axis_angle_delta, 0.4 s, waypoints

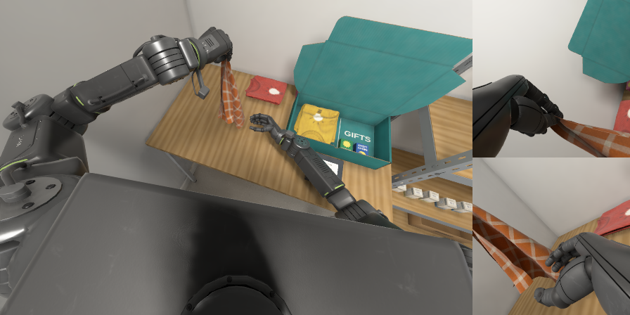R 508 16 959, -8 99 -6, 100 8 0, 33, tips 12 17 104, 18 62 105, 3 62 105, -11 63 102, -23 64 92. L 549 120 1190, 66 -6 -75, -54 65 -53, 0, tips 10 -42 102, 19 -41 105, 1 -44 108, -11 -38 102, -23 -40 92. Base. Camera 112 11 1489, 40 7 -91, 18 -98 0

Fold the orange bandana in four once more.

right position: 0.2 2.5 0.0; rotation: 0.99 0.14 0.00 1.0; gripper: 2.9; thumb: 0.0 0.3 0.0; index: 0.0 -0.2 0.0; middle: 0.0 -0.2 0.0; ring: 0.0 -0.1 0.0; little: 0.0 -0.1 0.0
left position: 0.0 0.1 0.0; rotation: -0.05 0.00 -1.00 9.2; thumb: 0.5 -1.8 -0.9; index: -0.3 1.2 -0.6; middle: 0.3 1.2 -0.6; ring: 0.0 0.0 0.0; little: 0.0 0.0 0.0
base: 0.0 0.0 0.0
